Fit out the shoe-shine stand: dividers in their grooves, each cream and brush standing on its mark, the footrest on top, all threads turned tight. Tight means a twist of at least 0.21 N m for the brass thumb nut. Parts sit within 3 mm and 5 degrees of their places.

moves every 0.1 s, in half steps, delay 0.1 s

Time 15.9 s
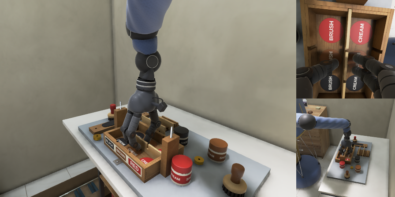C518 R494578373494600495425492435032t500472676i515527678m485527678e507444279

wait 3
R498494501
R498488501e499494498
R497478500e496486498
R496462501
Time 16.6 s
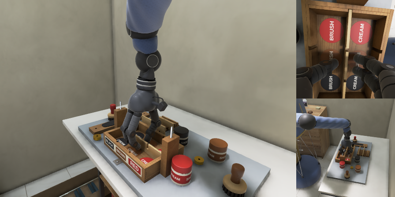C518 R494577374494600495425492435032t500472676i515527678m485527678e506442279

R500452507
R514454532
R528468559
R538482579499500498500
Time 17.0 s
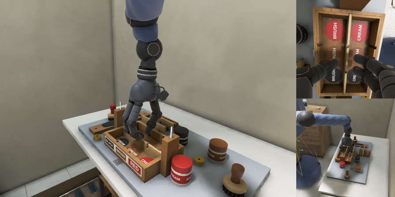C518 R496568378494600495425492434032t500472676i515527678m485527678e504438283

R544492587e483504582
R543494585500500497500e480504584
R542494584
R534500570
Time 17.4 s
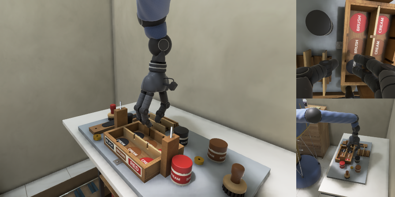C518 R505567396494600494425492435032t500472676i515527678m485527678e500439301

R525508551
R514514529502500496500
R504514512
R500508503
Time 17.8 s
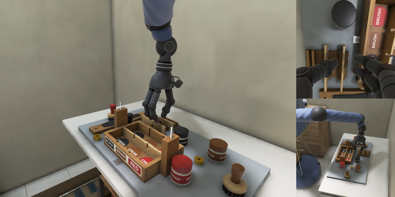C518 R510569405495600495425493434032t500472676i515527678m485527678e498442308

hold
hold
hold
R497506500t500504501i500495500m500494500
R497514500499502498500
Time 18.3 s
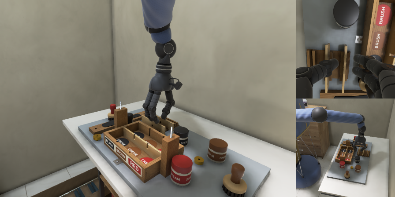C518 R510570406496600495425494434032t500472676i515527678m485527678e499442308

R497528500t500504500i500495500m500494500
R497534500t500506500i500495500m500494500
R497530500t500506500i500495500m500494500
R497520500t500505500i500495500m500494500
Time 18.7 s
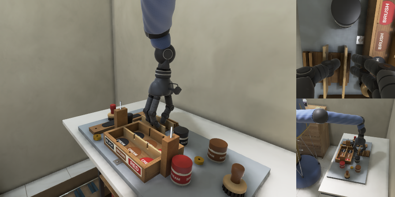C518 R510577405496600495424493435019t500478677i515520678m485519679e499447309

Rt500505500i500495500m500494500
R497500500t500505500i500495500m500494500
Rt500505500i500495500m500494500
Rt500505500i500495500m500494500
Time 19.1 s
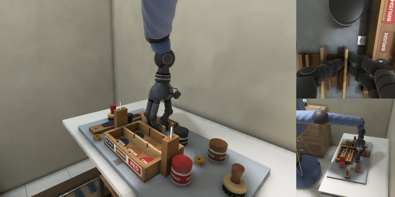C518 R510579405496600495424494435006t500485677i515515678m485512679e500448310

Rt500501500i500495500m500498499
Ri500495500m500499499
Rt500506497i500497498m500494497
Rt500515493i500493496m500488495
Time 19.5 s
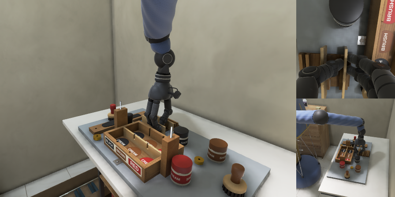C518 R510579405496600495424494435003t500485677i515511679m485511679e500448310

Rt500521490i500488494m500483493
Rt500521490i500486494m500482493
Rm500482492
R497496500
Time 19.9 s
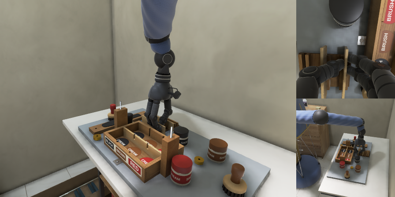C518 R510579405496600495424494435000t500488676i515511678m485510679e500448310

R497488500
R497474500500498500500
R498454501500488500500e489470505
R497434502500476500500
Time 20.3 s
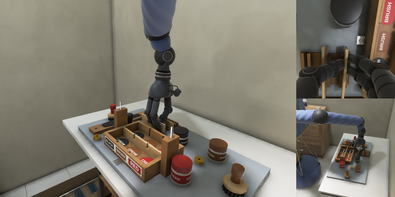C518 R510574405496600495427494432000t500488676i515511678m485510678e499444309

R496410501500462500500
R494398499498448501500
R494392499498438501500
R489396495500432500500
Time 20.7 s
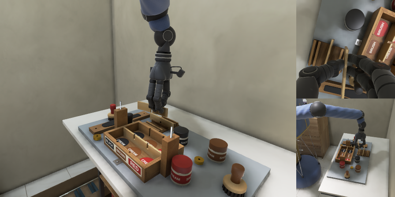C518 R510554405498600494455493411000t500488676i515511678m485510678e493429308

R481420481500426500500e466424490
R471454467498422501500e483454477
R458500454498420501500e510492463
R453540446500424500500e524516455
